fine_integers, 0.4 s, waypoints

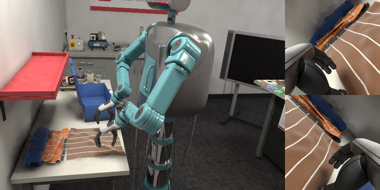R 319 -148 66, 5 0 -100, 100 -2 5, 50, tips 15 14 124, 21 79 125, 4 79 125. L 322 85 65, 5 0 -100, -100 2 -5, 50, tips 15 -14 124, 21 -79 126, 4 -79 126. Base. Camera 405 1156 768, -21 -90 -37, -98 20 6
31920,-14759,6601,22196,21679,561,4986,1489,1442,12406,2095,7909,12522,402,7947,12514,32154,8520,6532,-21687,22185,-522,4969,1477,-1441,12407,2100,-7929,12555,373,-7890,12557,0,0,0

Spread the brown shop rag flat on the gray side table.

40742,-15697,4448,22353,21845,276,4954,1498,1447,12408,2090,7943,12488,408,7893,12509,40497,8087,4508,-21801,22407,-316,4984,1484,-1427,12407,2094,-7964,12546,377,-7897,12552,-3,0,0
